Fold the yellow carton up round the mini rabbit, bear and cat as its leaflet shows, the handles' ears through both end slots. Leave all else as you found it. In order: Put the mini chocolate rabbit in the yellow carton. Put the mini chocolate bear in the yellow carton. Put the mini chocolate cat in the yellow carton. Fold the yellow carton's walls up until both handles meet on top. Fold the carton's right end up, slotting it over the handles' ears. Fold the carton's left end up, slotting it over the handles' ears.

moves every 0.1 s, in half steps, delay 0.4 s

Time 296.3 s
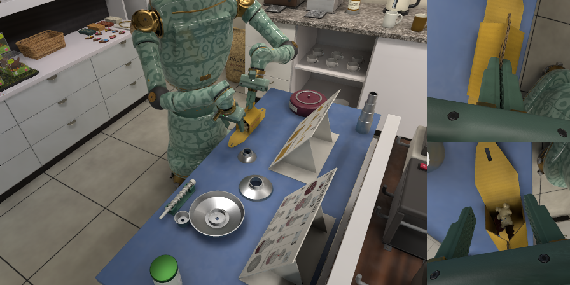C539 R510688498522591535415500552033e438656515 L528680525476589461415500553001e580653604

R502544502502500498500e516516518
R510526518504500498500
R514502524506502496500
R512480520504500496500
R508466514502500498500
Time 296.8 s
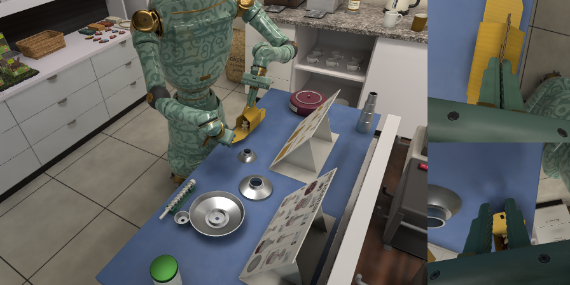C539 R503697488528584546414500552016e439656515 L528679527472585455415500553001e581655609

R512456516 L500504498502500498500
R516452524 L498504496504498496500
R520454534 L494506492506498496500
R524458542 L494508490510500494500
R528468548 L494506490510500494500
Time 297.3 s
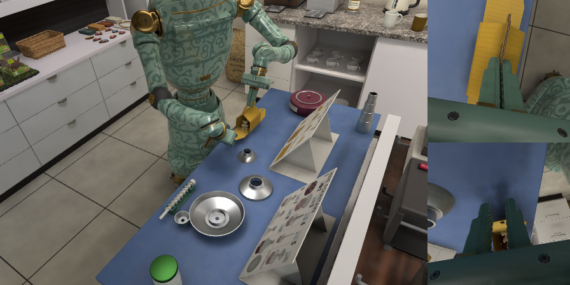C539 R506696492530582549415500552016e439657517 L528679527472585456415500553001e581655608

R530476548 L494506492508500496500
R530482548
R526486542502500500493e514508512 L498504498500500500500
R518492532e512508512 L498504500
R514494524
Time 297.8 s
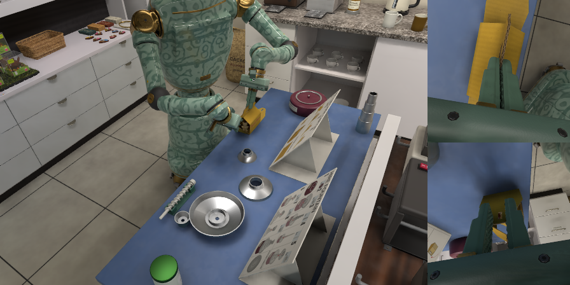C539 R511686501530582548415500552016e438657516 L528680525477590463415500553001e580652602

R512496518
R508498514
R504500508
hold
hold
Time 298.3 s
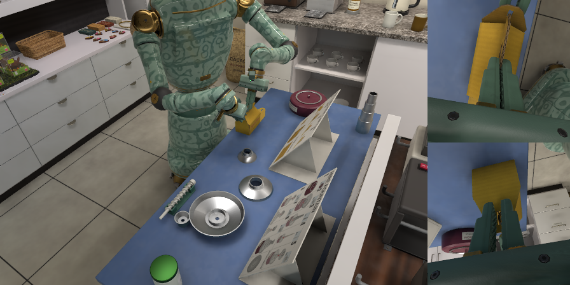C539 R518683512530582549415500552008e441659519 L527680525477590463415500553001e579652601

R502500502500500498497
hold
R500500502
R500500502502500500497
hold
hold
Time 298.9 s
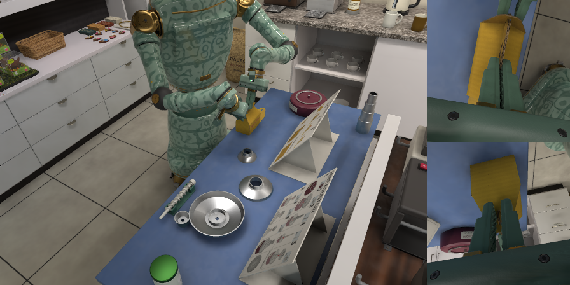C539 R518683513530582548415500552008e441659519 L527680525477590463415500553001e579652601

L500504498500500498523
hold
hold
hold
L502498504500500500516
